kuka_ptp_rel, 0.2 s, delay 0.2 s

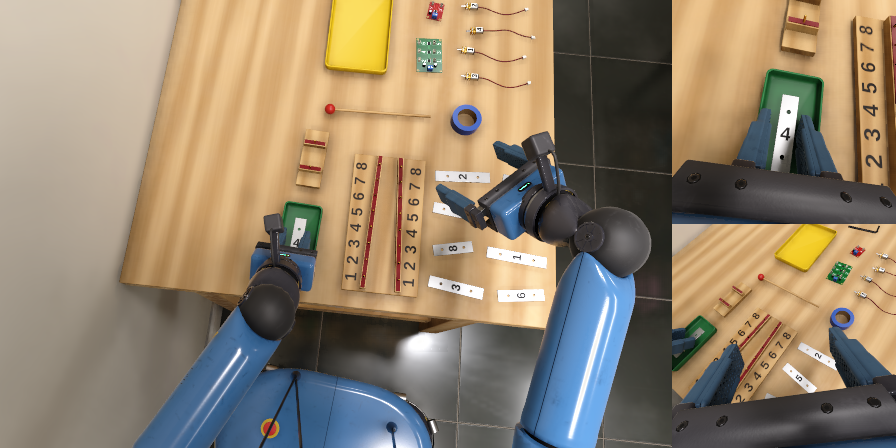R joints 2 4 104 33 -75 128, 571 -116 998, 52 51 -69, 75 -66 7, 94. L joints -21 -13 93 -22 -45 -146, 464 132 822, 64 4 -77, 5 -100 -1, 30. Torso joints 783. Camera 279 31 1660, 26 4 -96, 21 -98 1

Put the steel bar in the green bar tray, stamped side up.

R: PTP_REL {A1 0.00, A2 -0.03, A3 0.05, A4 0.00, A5 -0.01, A6 0.01}
L: PTP_REL {A1 -0.25, A2 -1.60, A3 6.99, A4 1.44, A5 -5.13, A6 -2.13}
